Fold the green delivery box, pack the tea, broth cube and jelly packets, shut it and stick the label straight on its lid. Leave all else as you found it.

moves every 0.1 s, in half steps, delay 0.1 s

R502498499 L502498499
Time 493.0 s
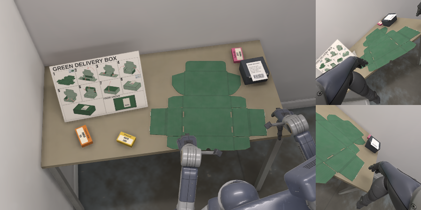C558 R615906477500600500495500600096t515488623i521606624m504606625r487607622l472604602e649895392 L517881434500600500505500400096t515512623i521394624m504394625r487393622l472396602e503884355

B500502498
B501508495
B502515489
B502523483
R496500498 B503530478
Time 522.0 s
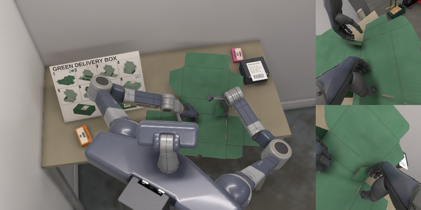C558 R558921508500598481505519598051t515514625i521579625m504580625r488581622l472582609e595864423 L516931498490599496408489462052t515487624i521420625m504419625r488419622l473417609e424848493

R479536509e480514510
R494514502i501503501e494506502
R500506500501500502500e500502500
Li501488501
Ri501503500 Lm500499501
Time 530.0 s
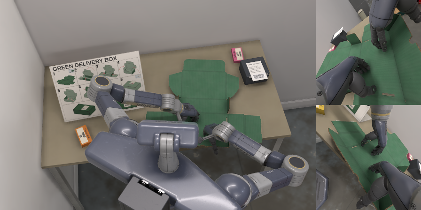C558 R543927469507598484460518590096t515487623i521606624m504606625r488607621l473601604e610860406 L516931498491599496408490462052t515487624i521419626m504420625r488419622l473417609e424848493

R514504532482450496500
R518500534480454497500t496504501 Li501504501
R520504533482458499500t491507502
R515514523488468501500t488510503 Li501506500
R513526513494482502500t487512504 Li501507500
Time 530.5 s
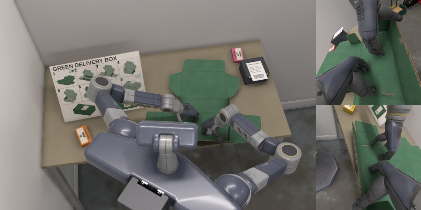C558 R546927477519594473428532561096t521482621i521606624m504606625r488607621l473601604e603857417 L516931498491600496408490462053t515487624i521418626m504420625r488419622l473417609e424848493

R508524501t491509502
R509522496496498498500t493508502m498505501 Li501506500
Rm498505501
Rm498506501 Li502507500
L492516493t500503500i502504500m500497500r500497500l500497500
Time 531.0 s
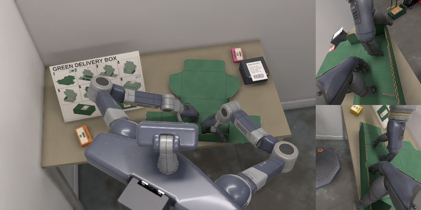C558 R546927478519595474424530558096t515486623i521606624m505603625r488607621l473602604e603858417 L516931498491599497408490462052t515487624i520418625m504420625r488419622l473417609e424848493

Rt494508502m498507501 L487480490494498509500t500511500i503495501m500488500r500488500l500489498
Rt495509502 L479432483494494512500t500519500i503484501m500481500r500483500l500484495e495434504
Rm497508500 L465406474492484516500t500522499i500476499m500478500r500481500l499483493e489416496
Rm497509500 L443414458486472521500i498483498e478418484
Rt496509502m497509500 L428424449484466522500r500492500e473422475
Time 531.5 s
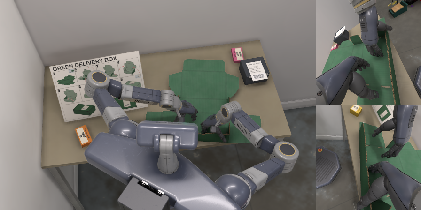C558 R546927478518595475424530557096t514488623i521606624m505604625r488607621l472602604e603858417 L509916493482598490413480454096t515509624i523398625m504397626r487399622l472398604e421833491

Rm497510500 L425430444484464525500r500496500l500499500e467452473
L426450430484460522500e461480472
Rt496505501m496511499 L431476417487454515500e464484472
Rt496504501m496512499 L435496411487454513500e468486474
L438512416487458510500e473494475
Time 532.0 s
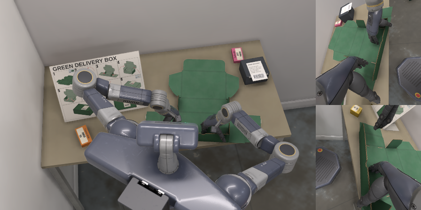C558 R546927478518595475424530557096t514490624i521606624m504603626r488607621l472602604e603858417 L489903473474591469441459430096t515512623i521395624m504394625r487393622l472396602e411824484

Rt496504501m496513498 L458544449492470506500l500499500
L483574491497486502500
Rt497505501m497513498 L500566530498496501500
Rm497514498 L509536558503498500500
L524516567504500499500e514500515
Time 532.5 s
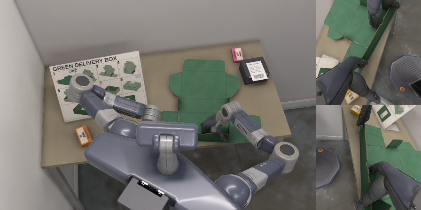C558 R546927478518595475424530557096t514490623i521606624m504604626r488607621l472602603e603858417 L482916467477589460456454423096t515512623i521395624m504394625r487393622l472397603e409832484

Rt498503500 L542508561505500496500m499499500
Rt498501500m497515497 L558508543506500495500
L569508525508500497500
R506522498t499500500m497516497 L573506500506500498500i500499500e574522544
Rt499501500m497517497e491500512 L573504480505500496500i500498499e577520542
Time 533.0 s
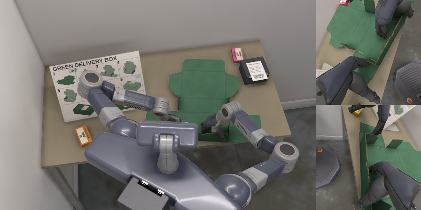C558 R546927478518595475423529557096t514490623i521606624m504604625r488607621l472602603e603858417 L496918479480591465456459420096t515512623i521396625m504394625r487393622l472397603e424836493

L562502460505500496500i501498499e576522533
Rt499501499m497518497 L550502447i501497499e572524525
Rm496518497 L528502458502502499500e549516515
Rm496519497 L509500483i501495498
Rt496501500
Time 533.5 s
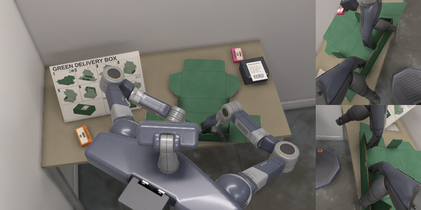C558 R546927478517595475423529557096t517491623i521606624m504604625r488607621l472603603e603857417 L509919470481593468455463419096t515512623i519393624m504394625r487393622l472397603e438840499

Rt496502501m496520497 Li503500500
Rt495502501
Rt495503500m497520496 L500474503i504501501
Rt494502500 L497428512
L493418528503510490500
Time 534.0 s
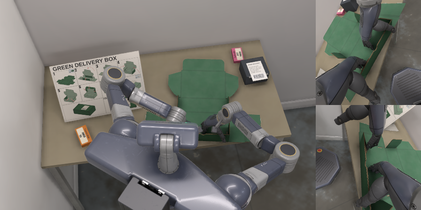C558 R547927478517595476423529558096t516492623i521606624m504605626r488607621l472603603e604857416 L509914470482593467455463419096t515512623i522393624m504394625r487393622l472397603e436836498

L494450545509522476500i500501501e413474466
Rm496520496 L497486558513532465500i498501500
Rt499500499m496520495 L500508566516540455500
L500518566516542452500
L499520561516540455500
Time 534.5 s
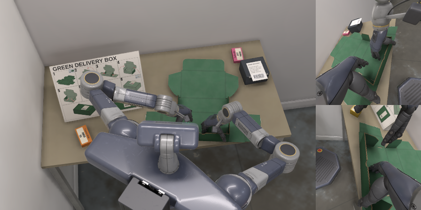C558 R547927478517595475423529557096t513493623i521606624m504605625r488607621l472603603e603858416 L510906484503598480427489433096t515512623i521398625m504394625r487393622l472397603e409840484

Rt500499500 L501520554516538458500e453504455
Rm496521495 L501516544513528467500l500499499e478484481
Rt501500500 L499512538510518477500e487504487
L498512534508514481500
L499512531508516481500
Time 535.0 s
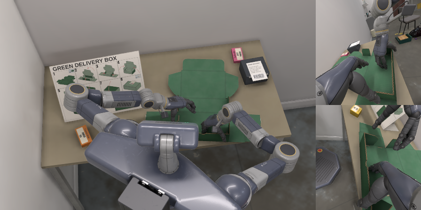C558 R547927478517595475423529557096t515492623i521606624m504606625r488607621l472603603e603858416 L512910496529595487413521456096t515512623i521399626m504394625r487393622l472399604e401844476

L500510530507518480500
L502516549501516479500
L503524576494514479500
Rm496521495 L504530598479500489500e555556529
L504534610460484503500e561500567
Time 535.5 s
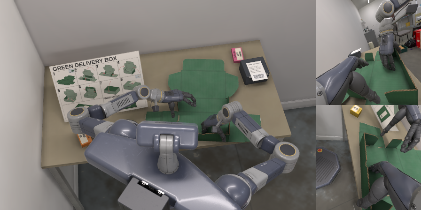C558 R547927478517595475423529557096t516492623i521606624m504605625r488607621l472603603e603858416 L513914511545587481413537466096t515512623i521399626m504394625r487393622l473399604e407872471

Rm496522494 L503524583466484508500
L501510537486492505500
Rm495522494
L497500500500498500500
hold
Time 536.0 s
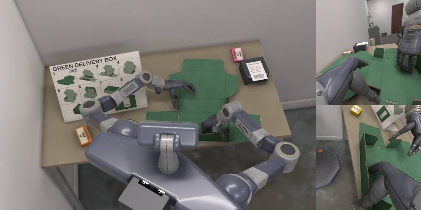C558 R547927478517595475423529557096t516492623i521606624m504606625r488607621l472603603e603858416 L513918524544584468416526453096t515512623i521399626m504394625r487393622l473399604e413871479

Lt505497501i500494498
Rt498500500 Lt533476502i501487495m500492499r500497499l499496498
Lt556446489i503472485m501481495r499488496l498497498
Lt552421469i505469479m501467487r497473486l494490493
Lt514413454i504473478m501464480r496470480l491485488
